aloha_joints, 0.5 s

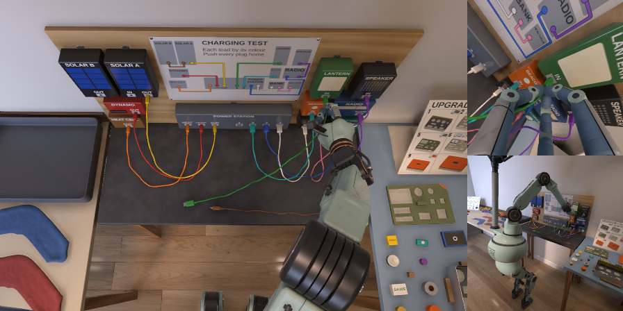R joints 27 30 102 -58 -39 101, 657 -202 1043, 91 11 -40, 30 -84 45, 2, tips 0 -11 146, 6 3 145, -7 6 146. Torso joints 263. Base. Camera 178 31 1877, 35 2 -94, 9 -100 1
[0.475, 0.520, 1.775, -1.019, -0.684, 1.764, 0.01, 0.000, -0.011, 0.146, 0.006, 0.003, 0.145, -0.007, 0.006, 0.146, 0.263, 0.000, 0.000, 0.000]

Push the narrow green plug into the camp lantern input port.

[0.475, 0.516, 1.779, -1.020, -0.683, 1.764, 0.16, 0.000, -0.020, 0.146, 0.017, 0.010, 0.147, -0.016, 0.010, 0.146, 0.263, 0.000, 0.000, 0.000]
